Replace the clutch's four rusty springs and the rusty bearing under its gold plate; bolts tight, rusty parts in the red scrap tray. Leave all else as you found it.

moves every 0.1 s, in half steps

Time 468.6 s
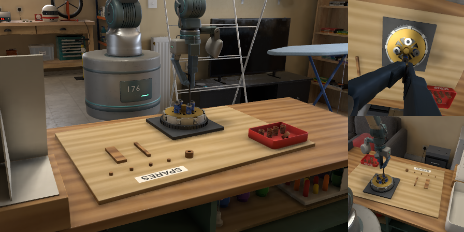C518 R511566525502600497590500544003e477427578

R494498499499388502500
R494498498500388500500
R495498497500388500500
R495498496500388500500
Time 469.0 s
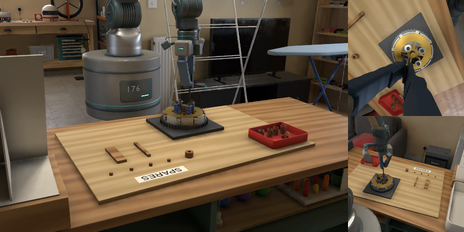C518 R510566524504600499526500596003e476427577

R497498495501390502500
R500498494500390502500
R501496496498388500500
R501496496498388499500
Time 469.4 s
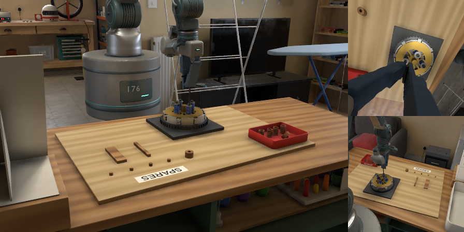C518 R510566523503600502446500584003e477429575

R502496497499392502500
R504498499499410501500
R503500501500436500500
R500498500500466500500
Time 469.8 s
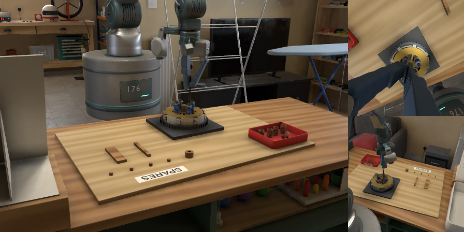C518 R511566522501600503405500532003e478429574

R498496501500488500500
hold
R499498502
hold
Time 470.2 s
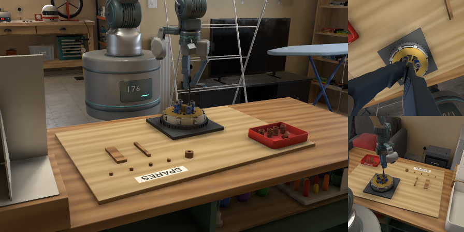C518 R511566522501600503404500527003e478430574

R499500502
R499502502
R499506502
R499510502
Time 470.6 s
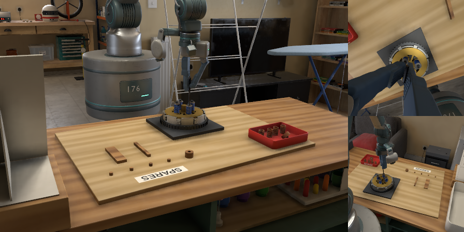C518 R511567522501600503404500527003e478430574

hold
hold
R499500498508498498500
R498500494516498498540
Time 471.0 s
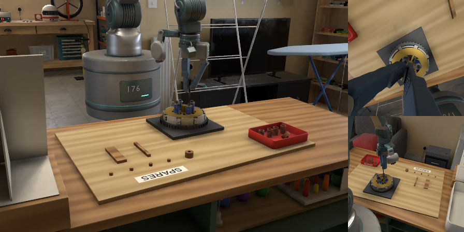C518 R511568522502600507404500526003e478431572

R499500496512500499540
R498498501504500499540
R499498502500500500539
hold
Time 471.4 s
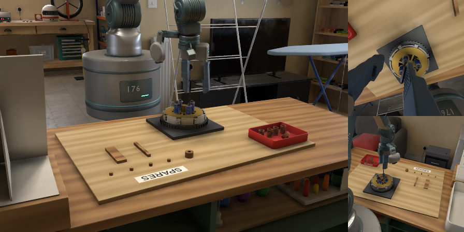C518 R511568521502599512404499526048e478433570

hold
R498498501
R492496502498506501500
R486496504496512501500
R485494504497522503500
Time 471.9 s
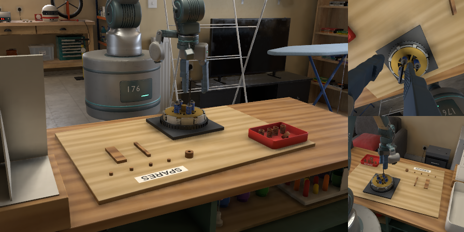C518 R510568521502599510405499530048e477432570

R489494504495526504500
R494494500496518501500
hold
R498498501
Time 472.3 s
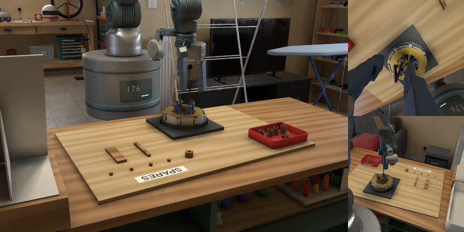C518 R508567521502600508410498543048e476431572

hold
R499498503500498500500
R504498500499490503500
R510498498500480504500
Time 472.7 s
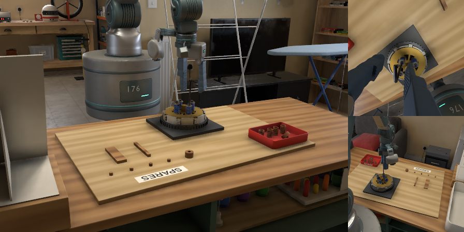C518 R509567521501600508408498540048e477431572

R512498497500478504500
R509498497500480504500
R506496500499488503500
hold
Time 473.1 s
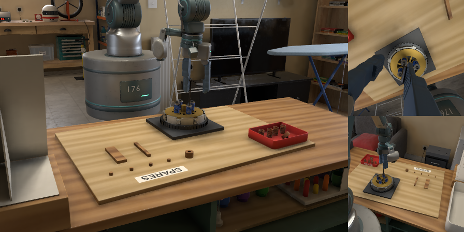C518 R511567520497600508404495527048e480432571

R498498501500498500500
R498498501500500500460
R498498500500500500460
R499498502500500500460
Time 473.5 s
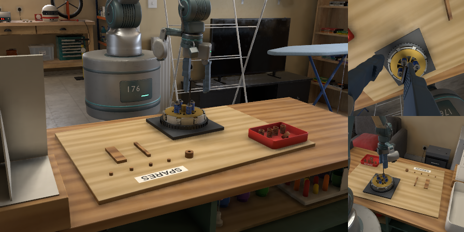C518 R511567520496600507404495526048e480432571

hold
R500498502500500500468
hold
hold
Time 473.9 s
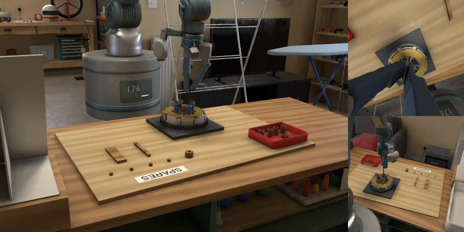C518 R511567520496600507404495526004e480432571

R496496501
hold
hold
R495496505491500496500
